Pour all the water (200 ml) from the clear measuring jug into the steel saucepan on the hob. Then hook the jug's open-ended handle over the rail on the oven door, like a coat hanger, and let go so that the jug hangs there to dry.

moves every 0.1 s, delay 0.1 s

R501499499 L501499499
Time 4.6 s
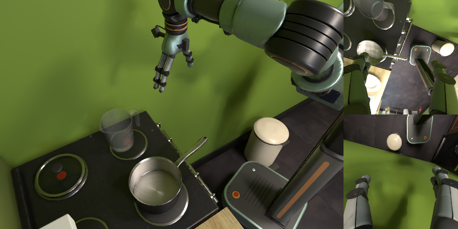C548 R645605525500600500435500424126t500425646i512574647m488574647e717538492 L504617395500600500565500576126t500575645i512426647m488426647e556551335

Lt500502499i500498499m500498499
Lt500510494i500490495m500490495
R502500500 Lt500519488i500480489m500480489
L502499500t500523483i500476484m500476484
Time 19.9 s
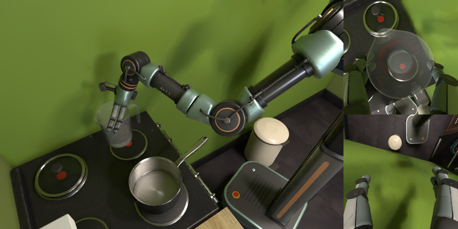C548 R645575525500600500435500424126t500425646i512574647m488574647e717508492 L449662392459591492499509600111t500566646i512437647m488438647e541625358

L499492485493518495500
L500492486493518495500
L500491486493518495500
L500490485492518495500
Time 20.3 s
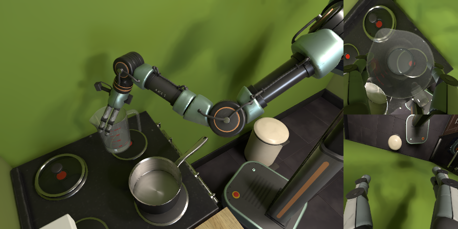C548 R645575525500600500435500424126t500425646i512574647m488574647e717508492 L448660386463593493526517595111t500566646i512437647m488438647e539621355

L500491485492518495500
L500492485493518495500
L500492486494518495500
L500491485493518496500
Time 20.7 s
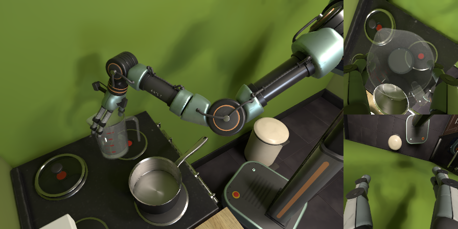C548 R645575525500600500435500424126t500425646i512574647m488574647e717508492 L447658380468595493550523583111t500566646i512437647m488438647e537617352

L501490485493518496500t500481504i500525502m500523502
L502491485493518495500
L502491485493518495500
L501492485493518495500
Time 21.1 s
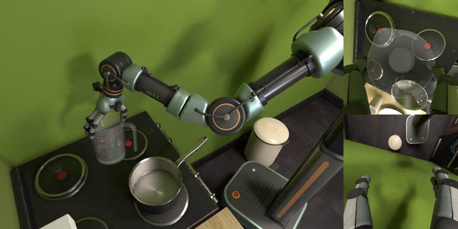C548 R645575525500600500435500424126t500425646i512574647m488574647e717508492 L447655374473596491571526565112t500567646i512437647m488438647e536614351

L501492485493518496500
L501492485493518496500
L503493484493518495500
L504493483493518495500
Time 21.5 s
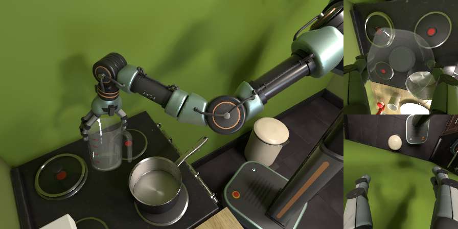C548 R645575525500600500435500424126t500425646i512574647m488574647e717508492 L447653367477597489587526542112t500567646i512437647m488438647e535611349

L505494483493518495500
L505494483493518495500
L506496483493518494500
L507496483493518494500
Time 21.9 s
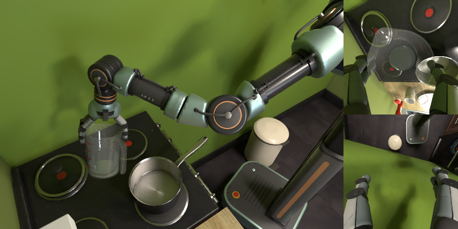C548 R645575524500600500435500424126t500425646i512574647m488574647e717508492 L448652360481597486596522516112t500567646i512437647m488438647e535609347

L509498483493518493500
L510498484493518493500
L511499484493517493500
L511498484493517493500
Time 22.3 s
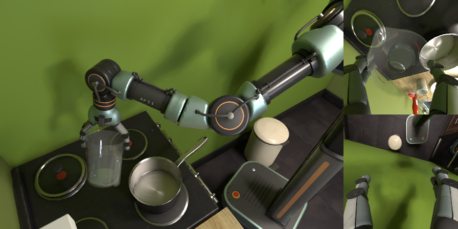C548 R645575525500600500435500424126t500425646i512574647m488574647e717508492 L451652353486597481599512489112t500567646i512437647m488438647e535608344

L511499484493517493500
L511500484493517493500
L511500484493517493500
L512500484493517492500
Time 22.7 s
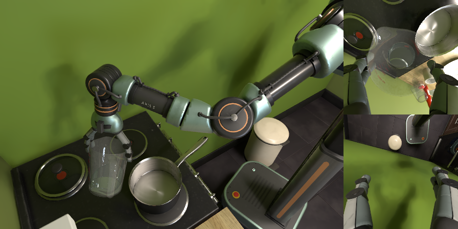C548 R645575524500600500435500424126t500425646i512574647m488574647e717508492 L455653346491596475594500465112t500567646i512437647m488438647e537607341

L512499484493517492500
L512500484493517492500
L511500485493517492500
L511501486493517492500
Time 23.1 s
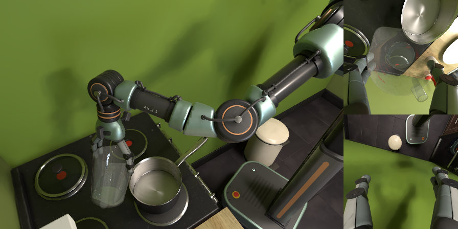C548 R645575524500600500435500424126t500425646i512574647m488574647e717508492 L459654340495595468581485444112t500567646i512437647m488438647e538606337

L511500485493517492500
L511500485494516492500
L512501485493516492500
L511501486493516492500t500481504
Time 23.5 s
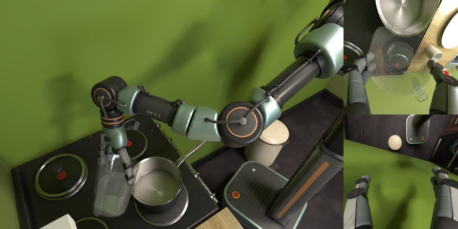C548 R645575524500600500435500424126t500425646i512574647m488574647e717508492 L463656333498592461563471428112t500567646i512437647m488438647e541605333

L511501486493517491500
L511502486493517491500
L511503486493517491500
L511504487494516492500
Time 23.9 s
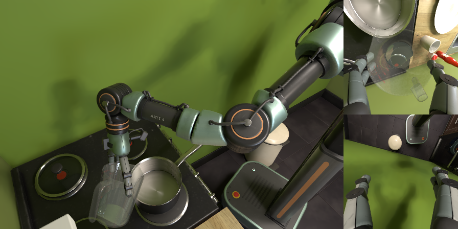C548 R645575524500600500435500424126t500425646i512574647m488574647e717508492 L466658327499588453540457419112t500567646i512437647m488438647e543603330

L510504489494514492500
L510503490494513492500
L508503494496510494500
L506501495497508496500
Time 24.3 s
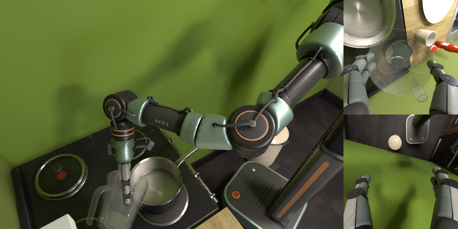C548 R645575524500600500435500424126t500425646i512574647m488574647e717508492 L469660323499585447521448417112t500567646i512437647m488438647e544602328

L504499498
hold
Lt500482504i500526503
hold
